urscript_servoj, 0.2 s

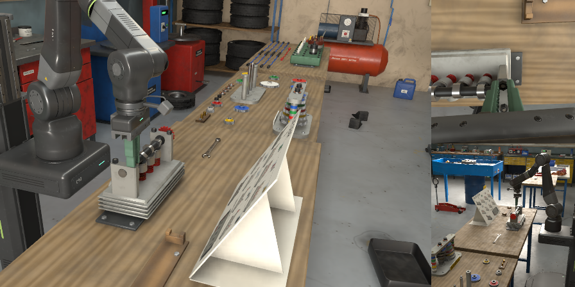R joints 21 26 96 0 58 156, 431 -213 980, 0 0 -100, 5 -100 0, 12. Torso joints 445. Base. Camera 840 -980 1400, -24 89 -40, 96 28 5
servoj([0.3678, 0.4457, 1.6747, 0.0030, 1.0167, 2.7181])
rq_move(227)
set_torso([0.445])
set_base([0.000, 0.000, 0.0000])

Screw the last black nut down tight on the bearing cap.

servoj([0.3672, 0.4469, 1.6743, 0.0036, 1.0165, 2.7157])
rq_move(192)
